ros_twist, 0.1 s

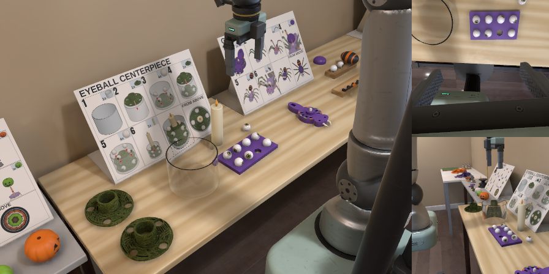R 441 -42 354, 0 0 -100, 14 -99 0, 110. Base. Camera -196 608 788, 63 -50 -60, -64 -76 -4

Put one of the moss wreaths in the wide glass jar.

twist: {linear: {x: -0.029, y: 0.279, z: -0.033}, angular: {x: -0.02, y: -0.01, z: 0.54}}
gripper: {position: 0.074}
cmd_vel: {linear: {x: 0.000, y: 0.000}, angular: {z: 0.00}}
